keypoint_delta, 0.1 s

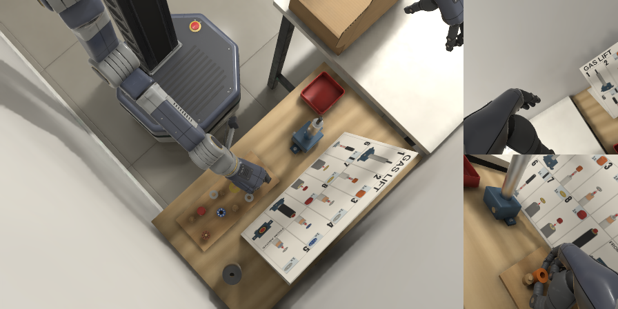R 55 1341 174, 3 100 -1, 92 -3 -39, 10, tips 18 29 106, 18 64 107, 6 44 70, -10 40 62, -21 40 56. L 419 946 438, 0 100 0, -73 0 68, 96, tips 15 12 123, 21 -106 124, 4 -106 125, -13 -107 122, -28 -104 102. Camera 1351, 0 98 17, 100 0 0

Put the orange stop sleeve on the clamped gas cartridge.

R500500500509500496491500504t500504498i501493498m500500497r500500497l500500498 L500500500500500500500500500
